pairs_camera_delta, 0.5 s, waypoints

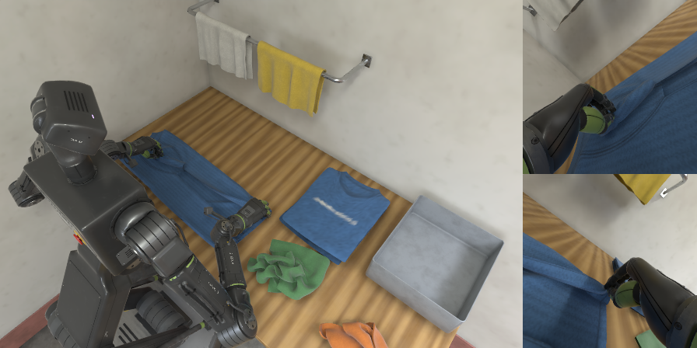R -7 137 1303, 33 25 91, 57 -82 1, 0, tips 11 51 119, 18 56 125, 2 58 126, -13 50 122, -27 52 109. L -429 -74 1480, 24 42 87, -62 76 -20, 0, tips 14 -48 121, 22 -58 126, 4 -54 124, -12 -50 122, -28 -51 110. Base. Camera 1924, 0 -65 -76

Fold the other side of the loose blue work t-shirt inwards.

R: position x=+1 y=-1 z=+1 thumb thumb_x=+9 thumb_y=+22 thumb_z=-13 index index_x=+2 index_y=-20 index_z=-9 middle middle_x=+2 middle_y=-12 middle_z=-6 ring ring_x=+0 ring_y=+0 ring_z=+0 little little_x=+0 little_y=+0 little_z=+0 | L: position x=+1 y=-1 z=+1 thumb thumb_x=+5 thumb_y=-25 thumb_z=-15 index index_x=-2 index_y=+22 index_z=-10 middle middle_x=+1 middle_y=+9 middle_z=-4 ring ring_x=+0 ring_y=+0 ring_z=+0
